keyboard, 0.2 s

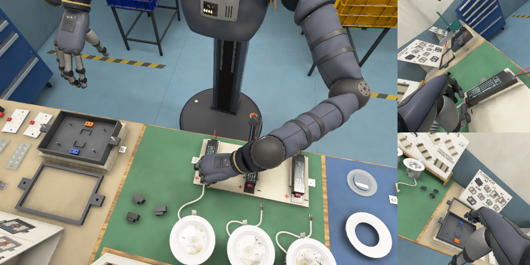R -297 432 458, 0 100 0, -34 0 -94, 96, tips 15 -12 123, 21 106 124, 4 106 125, -13 107 122, -28 104 102. L 9 651 236, -11 99 -4, 99 10 -9, 5, tips 16 -33 106, 18 -61 108, 7 -44 69, -10 -41 61, -22 -40 55. Camera 698, -4 86 50, 100 4 0

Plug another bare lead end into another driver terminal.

L> d44 r1 w2 middle 0 1 2
